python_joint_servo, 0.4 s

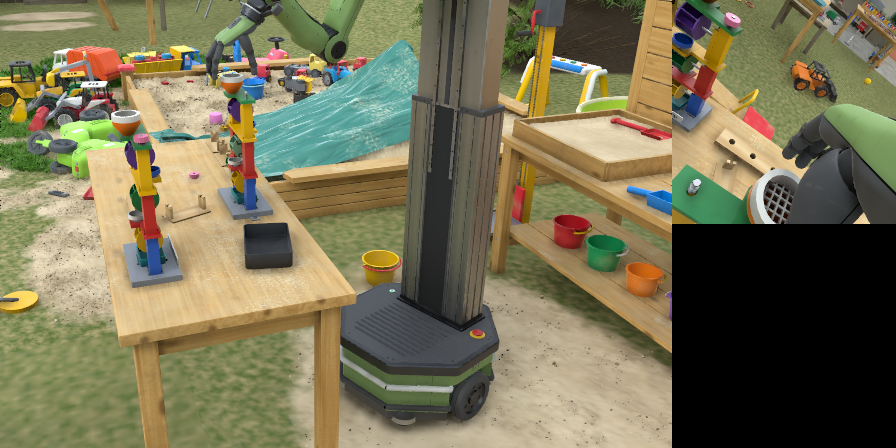R joints 13 14 119 -99 22, 504 -248 370, -3 0 -100, 93 -36 -3, 89, tips 15 -5 124, 21 99 125, 4 99 125, -13 99 122. Torso joints 895. Base. Camera 1552 1247 776, -62 -66 -42, -73 68 1
arm.servo_j([0.231, 0.236, 2.069, -1.725, 0.381])
arm.gripper.move(0.089)
arm.move_thumb(0.015, -0.005, 0.124)
arm.move_index(0.021, 0.099, 0.125)
arm.move_middle(0.004, 0.099, 0.125)
arm.move_ring(-0.013, 0.099, 0.122)
torso.move(0.895)
base.move(0.000, 0.000, 0.000)

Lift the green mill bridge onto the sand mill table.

arm.servo_j([0.163, 0.229, 1.996, -1.581, 0.398])
arm.move_index(0.021, 0.098, 0.125)
arm.move_middle(0.004, 0.098, 0.125)
